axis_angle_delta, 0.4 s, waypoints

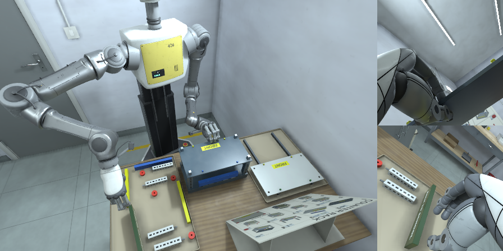R 585 -411 161, 0 0 -100, 97 -24 0, 37, tips 14 24 135, 25 77 136, 7 77 136, -11 43 72. L 535 32 158, 97 -23 -9, -7 8 -99, 1, tips 14 -26 136, 22 -43 119, 6 -44 117, -11 -42 115. Base. Camera 1001 -354 871, -62 34 -71, 50 87 -2

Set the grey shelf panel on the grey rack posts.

right position: 0.0 0.0 0.0; rotation: 0.71 -0.44 0.55 0.5; gripper: 3.7; thumb: 0.0 -0.1 0.1; index: 0.0 0.1 0.1; middle: 0.0 0.0 -0.1; ring: 0.0 0.0 0.0
left position: 0.0 0.0 0.1; rotation: -0.68 -0.32 -0.66 0.8; gripper: 2.6; thumb: -0.4 2.6 -0.3; index: 0.0 0.1 -0.1; middle: 0.0 0.1 0.0; ring: 0.0 0.0 0.0
base: 0.0 0.0 0.0
